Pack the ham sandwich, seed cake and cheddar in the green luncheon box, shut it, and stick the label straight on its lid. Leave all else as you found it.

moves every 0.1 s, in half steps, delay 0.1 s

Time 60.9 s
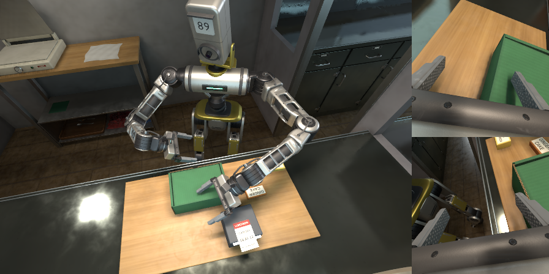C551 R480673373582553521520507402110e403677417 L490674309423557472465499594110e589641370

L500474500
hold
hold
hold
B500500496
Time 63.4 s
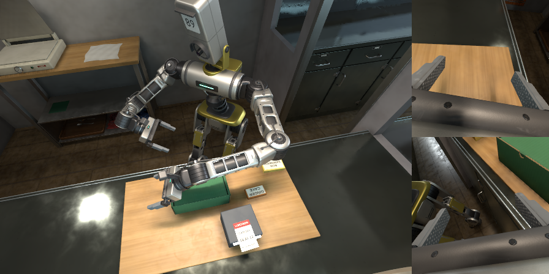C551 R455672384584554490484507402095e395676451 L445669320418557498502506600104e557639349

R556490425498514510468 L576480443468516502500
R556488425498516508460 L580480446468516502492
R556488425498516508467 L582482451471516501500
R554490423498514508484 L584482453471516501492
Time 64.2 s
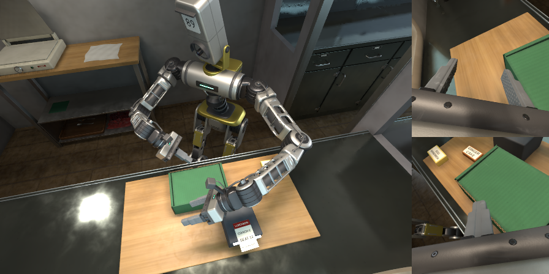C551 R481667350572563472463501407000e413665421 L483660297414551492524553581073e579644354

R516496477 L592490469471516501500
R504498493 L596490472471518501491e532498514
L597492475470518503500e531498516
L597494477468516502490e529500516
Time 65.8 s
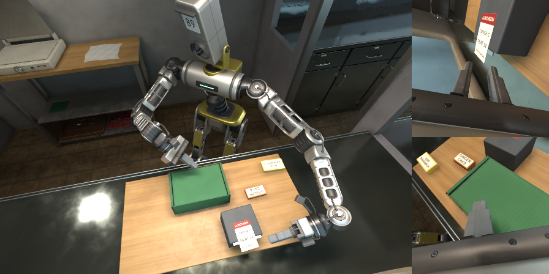C551 R484667345570565469460500408000e415664419 L544679281410537479536593509026e594658365

hold
hold
hold
L481502495
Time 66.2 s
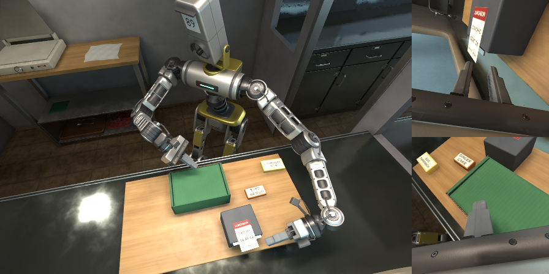C551 R484667345570565469460500408000e415664419 L543682281410537477536593510026e594659366

L463506491
L459506490
L465502491
L469500492
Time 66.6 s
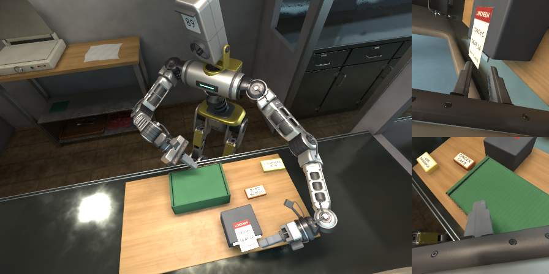C551 R484667345570565469460500408000e415664419 L537682279410537477536593510026e591660364

L471500493
L483500496
hold
hold
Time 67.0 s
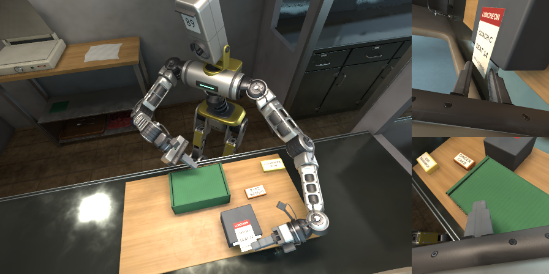C551 R484667345570565469460500408000e415664419 L531683277410538477536593510026e588660362

L502500500500500500474
hold
L500500500
hold
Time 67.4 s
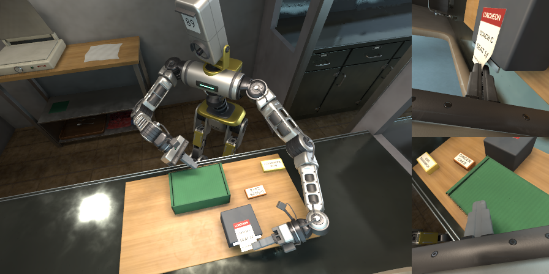C551 R484667345570565469460500408000e415664419 L531682278410537476536593510000e588660362

hold
hold
L500490498
L501478496
L501468494
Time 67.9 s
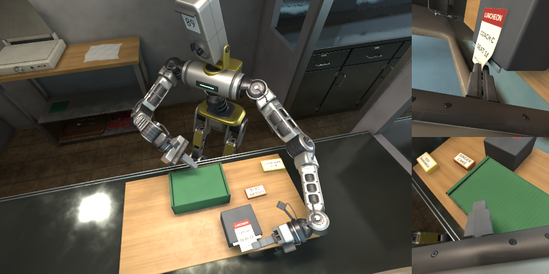C551 R484667345570565469460500408000e415664419 L531680277410537477536593510000e588659362

L499470498
L495468505
L488468516
L472466536500502500500
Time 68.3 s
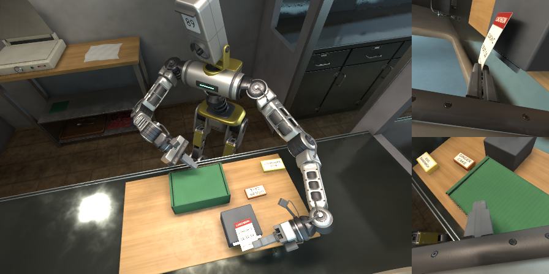C551 R484667345570565469460500408000e415664419 L530673278410538477536593510000e590657362

L454464559502502500500
L445466573
L441472578
L441482580
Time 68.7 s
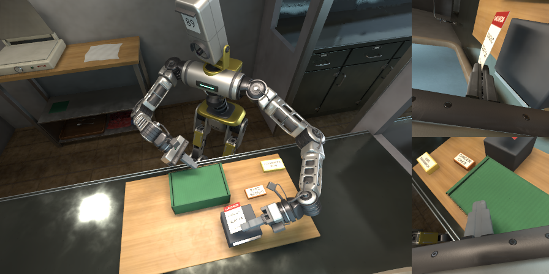C551 R484667345570565469460500408000e415664419 L520667291410538477537593510000e598656368

L438492581
L438500581
L440506582500500500500
L442512582498498500500
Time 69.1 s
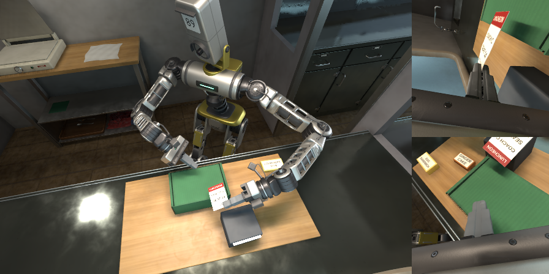C551 R484667345570565470460500408000e415664419 L505666311410538477537592510000e606651374

L445516579
L454514567
L467508549
L483504527
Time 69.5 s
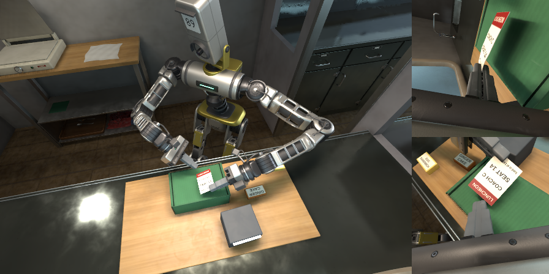C551 R484667345570565469460500408000e415664419 L495668325411538476537593510000e607650375

hold
hold
hold
L500516500
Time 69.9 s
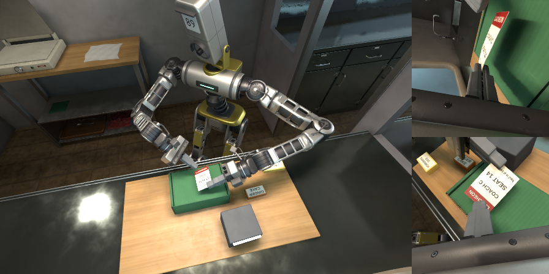C551 R484667345570565469460500408000e415664419 L495669326411538476537593510000e607650375

R502504499 L500532500
R512522495 L500538500
R523540491 L500534500e500502500
R527546490 L500520500
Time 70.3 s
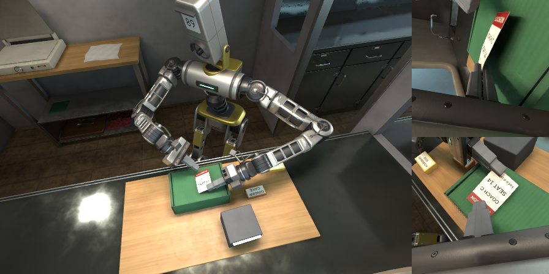C551 R486671344570565470460500408000e416666419 L495676326411538476536593510000e607651375

R523542489 L502506499500500500513
R514536495 L502498500
R504528499
R500516500 L502500500
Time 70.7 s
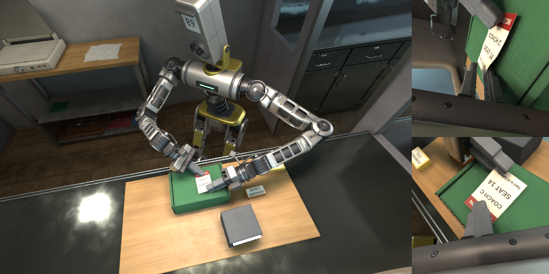C551 R490678343570564469460500408000e419669419 L495676326410537476536593510013e607651375

L504498501
R498514500 L517498504500500500500
L533500508
L539502510
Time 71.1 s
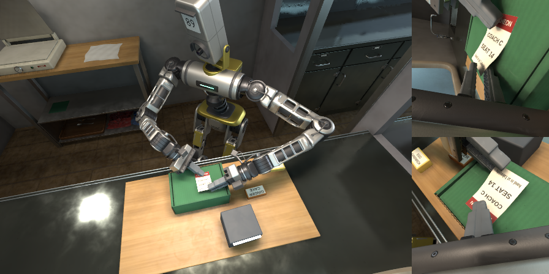C551 R490678343571563469460499408000e419670419 L499676327410537476536593510013e610648377

L535502507500500500487
L522510503
R499514498 L510518500
R501514488 L502514499
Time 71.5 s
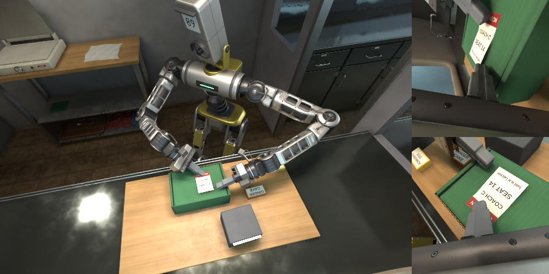C551 R490678343571563469460499408000e419670419 L504677329410537476536593509000e613645381

R503514478
R505514472
R505514472
R503514472
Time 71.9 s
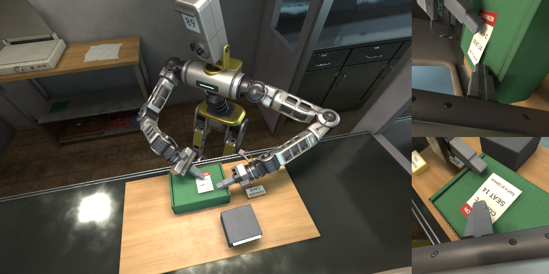C551 R491678338571563469461500408000e422667416 L504678329410537475536593509000e613645381

R502512466501500502500 L500506500
R506514468
R503516470
R503514472
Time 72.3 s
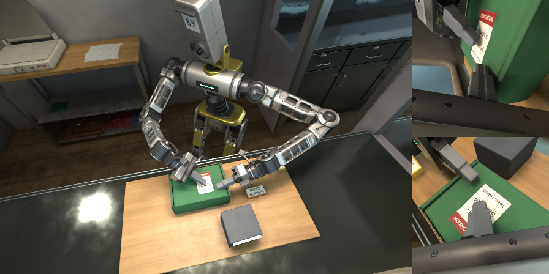C551 R492678332571563469461500408000e427664412 L504678329410537475536593509000e613645381

R503514472
R503512472
R504512474
R502514484
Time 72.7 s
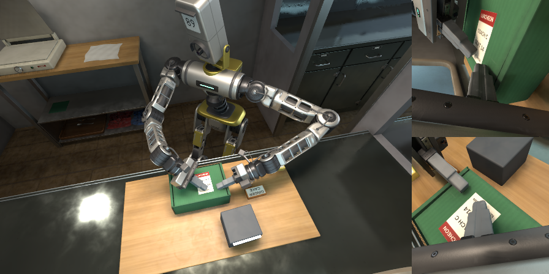C551 R493678326571563469461500408000e432660409 L504678329410537475536593509000e613645381

hold
hold
hold
R498494500 L500480500
R493472502503500503523 L500452502502502499514
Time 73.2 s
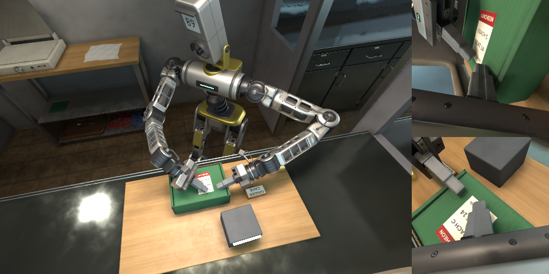C551 R493678325571564469461500408000e432660409 L504677329410537476536593509000e613644381

R479448511 L498422508504502501500
R461440523500500500540e464488512 L495406513506502501540
R447440530500500500540e457490514 L496398509504502501540
R441440531500500500540e455486516 L500398502502500500540
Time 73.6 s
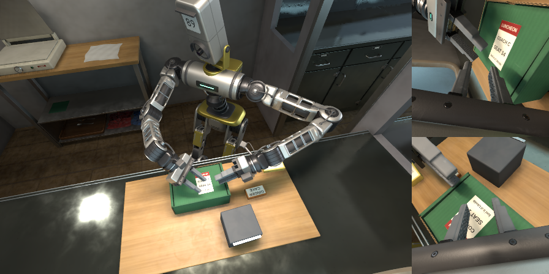C551 R487667329570564470460500408063e426656410 L503660331410537478536593512054e614641381

R441438531500500500540 L502412492498498500540
R445442532500500500519 L501436486494498499527
R454452526 L500466490
R467468518 L501490496498500500500
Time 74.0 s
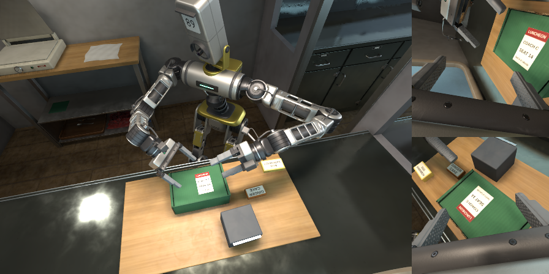C551 R475654336570564469460500408110e417652414 L504643329410538476536593510110e612642379

R484482508
hold
R500502500
hold
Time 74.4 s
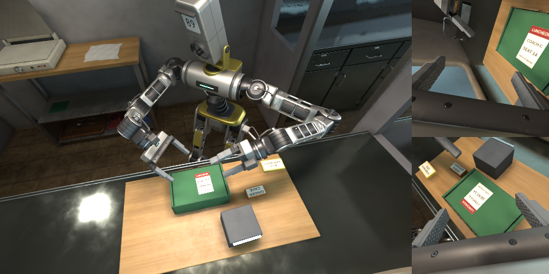C551 R471651337570564470460500408110e416651414 L504642329411538476537593510110e612642379

hold
hold
L500500500
hold
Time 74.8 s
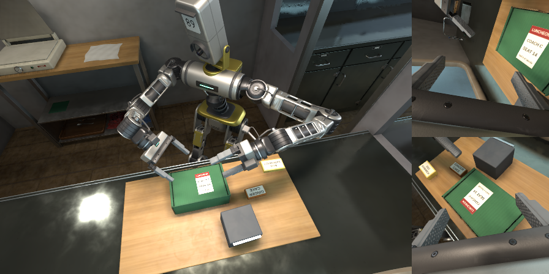C551 R471651337570564470460500408110e416651414 L504642329411538476537593510110e612642379

hold
hold
hold
hold
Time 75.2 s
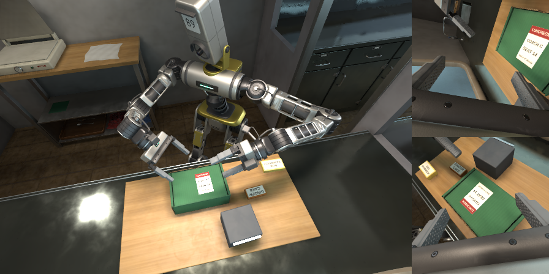C551 R471651337570564470460500408110e416651414 L504642329411538476537593510110e612642379

done
